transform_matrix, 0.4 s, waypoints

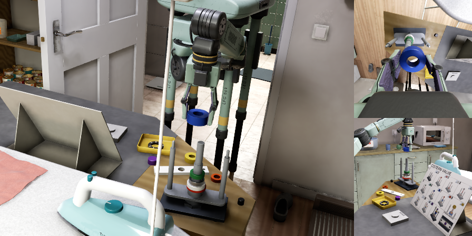R 746 308 293, 0 -1 -100, 31 -95 1, 57. Camera 1670 732 760, -80 -42 -43, -50 86 8
matrix: 0.950 0.311 -0.003 0.746 0.311 -0.950 -0.010 0.308 -0.006 0.009 -1.000 0.293; gripper: 0.057

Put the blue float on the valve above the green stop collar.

matrix: 0.949 0.315 -0.004 0.746 0.315 -0.949 -0.003 0.327 -0.005 0.002 -1.000 0.246; gripper: 0.051
